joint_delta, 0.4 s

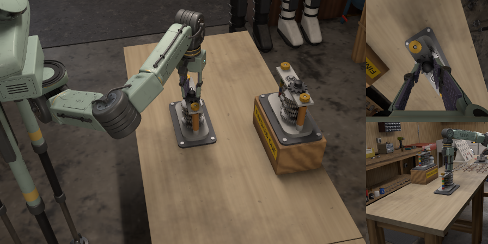R joints 59 110 -73 107 115 -99 -7, 665 -9 166, 0 0 -100, -86 51 0, 30. Torso joints 606. Base. Camera 459 -1108 1054, 11 73 -68, 98 -19 -4

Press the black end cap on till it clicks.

R498508514491511487500500 B500500500
